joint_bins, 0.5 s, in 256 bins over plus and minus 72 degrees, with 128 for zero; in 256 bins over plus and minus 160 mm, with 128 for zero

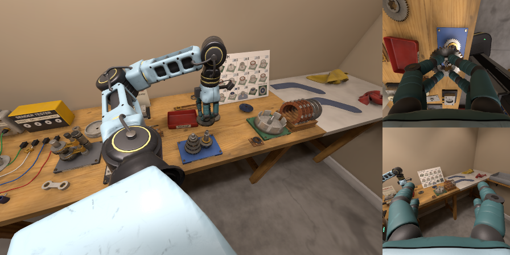R joints 17 58 58 119 -59 86 -92, 335 -337 1349, 67 74 -7, 73 -68 -9, 112, tips 19 -66 131, 19 66 131, -19 66 131, -19 -66 131. L joints 82 92 -61 125 -77 107 -70, 341 370 1068, 0 0 -100, -25 -97 0, 5, tips 20 10 130, 19 -11 130, -19 -13 130, -19 13 130. Torso joints 693. Base. Head 59 46. Camera 93 70 1395, 36 60 -72, 86 -51 0

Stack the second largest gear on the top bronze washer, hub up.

128 128 128 128 128 128 128 255 128 128 128 128 128 128 128 128 128 128 128 128 121 130 123 136 123 117 131 0 128 128 128 128 128 128 128 128 128 128 128 128 128 128 128 128 128 128
